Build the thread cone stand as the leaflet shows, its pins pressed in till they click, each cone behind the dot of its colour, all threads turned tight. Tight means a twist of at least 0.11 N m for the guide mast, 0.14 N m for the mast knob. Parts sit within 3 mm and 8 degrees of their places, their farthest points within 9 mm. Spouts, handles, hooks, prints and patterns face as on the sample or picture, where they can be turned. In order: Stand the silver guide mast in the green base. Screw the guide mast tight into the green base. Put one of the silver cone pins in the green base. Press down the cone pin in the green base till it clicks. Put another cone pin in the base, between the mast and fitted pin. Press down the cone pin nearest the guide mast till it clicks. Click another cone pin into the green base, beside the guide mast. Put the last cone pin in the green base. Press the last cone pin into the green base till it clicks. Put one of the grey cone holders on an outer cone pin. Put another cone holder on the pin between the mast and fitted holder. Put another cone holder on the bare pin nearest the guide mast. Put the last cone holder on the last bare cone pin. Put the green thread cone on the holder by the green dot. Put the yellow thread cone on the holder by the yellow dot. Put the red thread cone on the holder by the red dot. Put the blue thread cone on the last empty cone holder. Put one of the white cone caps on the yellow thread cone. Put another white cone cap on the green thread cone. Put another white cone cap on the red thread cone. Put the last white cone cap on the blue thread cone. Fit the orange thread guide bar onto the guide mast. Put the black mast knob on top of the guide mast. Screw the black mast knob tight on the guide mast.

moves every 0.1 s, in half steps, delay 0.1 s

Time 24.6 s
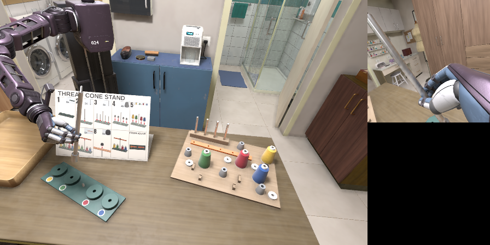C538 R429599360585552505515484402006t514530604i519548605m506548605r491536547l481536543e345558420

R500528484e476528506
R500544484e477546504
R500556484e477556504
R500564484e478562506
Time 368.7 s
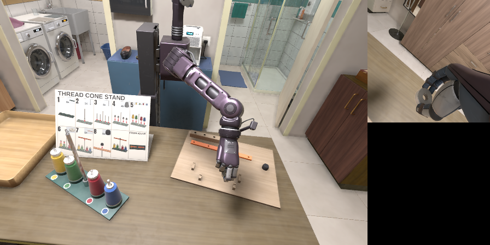C538 R541616345499600500491500400025t513519604i521557605m505557605r491536547l482535542e504561412

B487502479
B492500488
B487498480
B474498462
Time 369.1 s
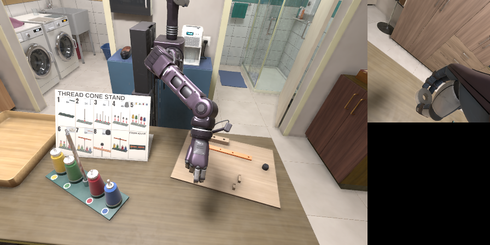C538 R524617343499600500484500401025t513519604i521557605m505557605r491536547l482535542e487561413

B462497447
B456497440
B457497441
B465497451
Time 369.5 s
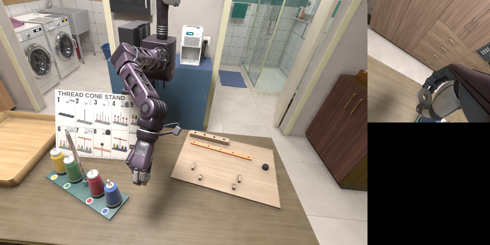C538 R477616339500600500469500405025t513519604i521557605m505557605r491536547l482535542e456561413

B477498468
hold
hold
hold
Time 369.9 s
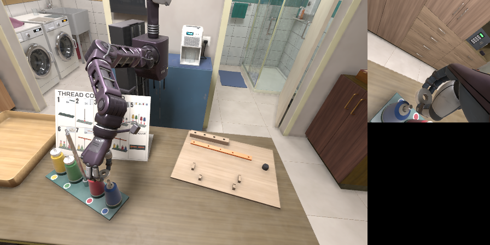C538 R453616341500600500461500408025t513519604i521557605m505557605r491536547l482535542e434561417

hold
Rt504526491m499486495
hold
hold
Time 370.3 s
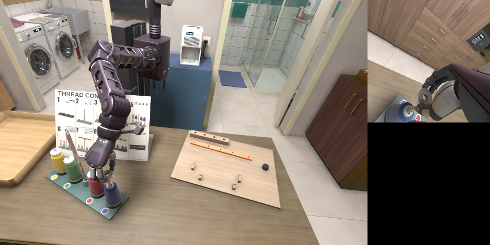C538 R455616340499600500462500408025t514519604i521557605m505556605r491536547l482535542e435561417

hold
R502498493500502500500t501527491m500488495
R496496498499504501500
R494506502500506503500
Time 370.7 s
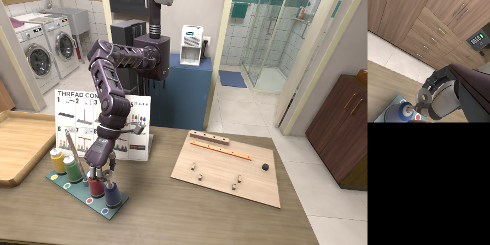C538 R455616340499600500461500408025t515519605i520557605m504556605r491536547l482535542e435561417

R494522502500508503500
R499538499t500527491i498486496
R500542494500504500500
R503530492
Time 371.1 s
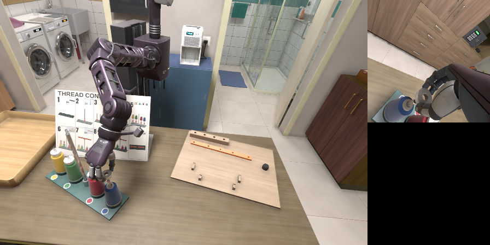C538 R453621343498600499457498410025t514519604i521557605m504556605r491536547l482535542e434560417

hold
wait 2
R502502490
hold
R504506489
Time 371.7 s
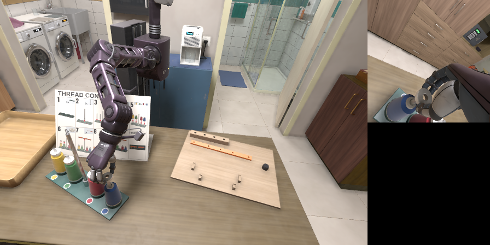C538 R453623343498600500456499410025t513519604i521557605m504556605r491536547l482535542e435561417

R506510489
R506514489
R504514489t500526491
R502514490
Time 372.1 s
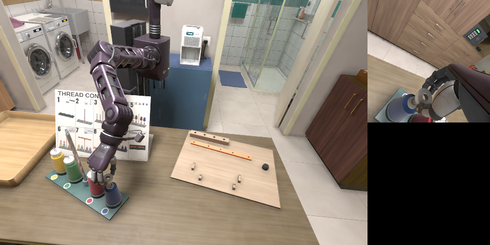C538 R453625343498600499456499410025t513519604i521557605m504556605r491536547l482535542e435562416

R502512490
hold
hold
R505514490
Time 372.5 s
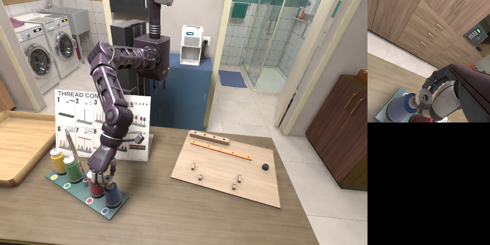C538 R453626343498600499456498410025t512519604i521556605m504556605r491536547l482535542e435563416

R504522489
R504528489
R504530489
R502532490
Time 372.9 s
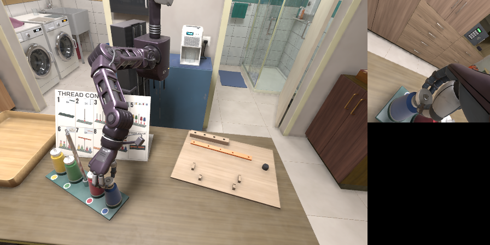C538 R453629343498600499456498410025t511519604i521556605m504556605r491536547l482535542e435564416

R502530490
R504522489t503526491m500487494
hold
hold
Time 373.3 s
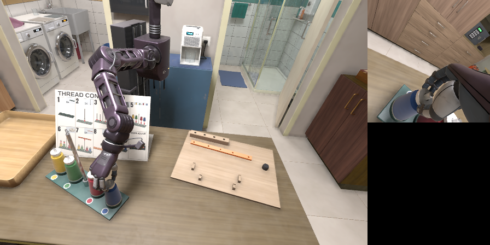C538 R453633343498600499456498410025t511519604i521556605m504556605r491536547l482535542e435566415

hold
R504506489t503521494i498490497m500490496
Rt501507499i499497499m500497499
Rt500499500i500501500m500501500
Rt500497500i500503500m500503500
Rt500496500i500505500m500505500
Rt501493500i500510500m500510500r500500503l500499503
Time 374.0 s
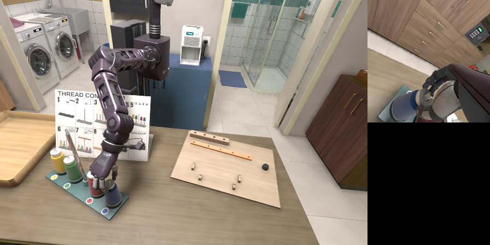C538 R453633342498600499456499410030t511516604i521559605m504559605r491536547l482535542e435566415

Rt501495500i500508500m501507501r500499503l500499502
R503502492t501498500i499504500r500498506l501498505
R503496492r500499503l500499502
R502472490t500501500l501498503
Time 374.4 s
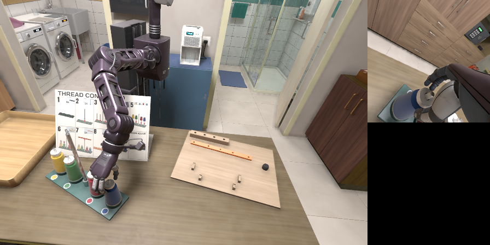C538 R453633343498600500456499410043t512511604i520567605m505567605r491534551l482533546e435566415

R502448490r500500502l501499502
R503458492
R503482492l500500501
R504500489r500500502l500500501
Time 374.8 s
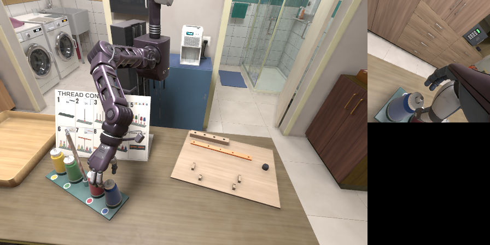C538 R453625343498600499456498410042t512512604i520567605m505567606r491534554l482532549e435562416

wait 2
Rl500501501
hold
R505502490
hold
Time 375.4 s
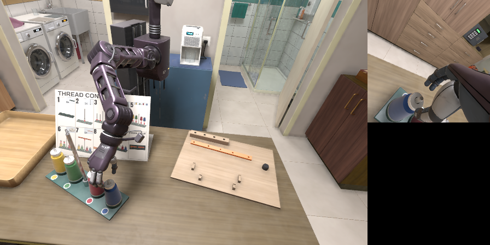C538 R453625343498600499456499410042t512512604i520567605m505567606r491534555l482533550e435562416

hold
hold
R506488495t500505500i500495500m500495500
R510476499
R515472505500498500500t500505500i500495500m500494500
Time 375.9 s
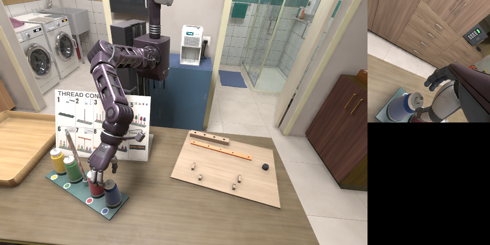C538 R454624343498600499456499410038t512514604i520564605m505564606r491534555l482533550e435561417

R518480511501496499500t500504500i500495500m500494500
R514490507t500504500i500495500m500494500
Rt500504500i500495500m500494500
Rt500504500i500495500m500494500
